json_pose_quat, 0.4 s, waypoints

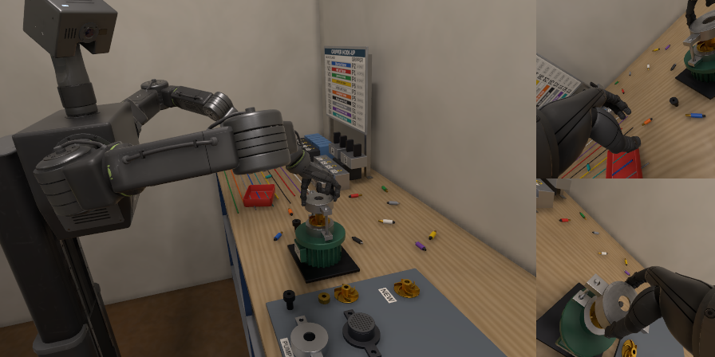R 563 -4 190, 0 0 -100, 100 0 0, 69, tips 13 -1 105, 20 80 106, 6 80 105, -8 34 48, -18 34 43. L 451 271 240, 0 0 -100, -100 0 0, 38, tips 12 -14 104, 20 -65 106, 6 -65 106, -9 -34 55, -18 -33 50. Base. Camera 285 -818 604, 17 91 -37, 97 -22 -9
{"right": {"position": [0.563, -0.004, 0.190], "rotation": [0.000, 0.705, 0.709, 0.000], "gripper": 0.069, "thumb": [0.013, -0.001, 0.105], "index": [0.020, 0.080, 0.106], "middle": [0.006, 0.080, 0.105], "ring": [-0.008, 0.034, 0.048], "little": [-0.018, 0.034, 0.043]}, "left": {"position": [0.451, 0.271, 0.240], "rotation": [0.001, 0.709, -0.705, 0.000], "gripper": 0.038, "thumb": [0.012, -0.014, 0.104], "index": [0.020, -0.065, 0.106], "middle": [0.006, -0.065, 0.106], "ring": [-0.009, -0.034, 0.055], "little": [-0.018, -0.033, 0.050]}, "base": [0.000, 0.000, 0.000]}

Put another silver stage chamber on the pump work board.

{"right": {"position": [0.562, -0.004, 0.221], "rotation": [0.000, 0.706, 0.709, -0.001], "gripper": 0.054, "thumb": [0.014, 0.028, 0.104], "index": [0.019, 0.066, 0.107], "middle": [0.006, 0.066, 0.104], "ring": [-0.008, 0.035, 0.047], "little": [-0.018, 0.035, 0.042]}, "left": {"little": [-0.018, -0.033, 0.049]}}
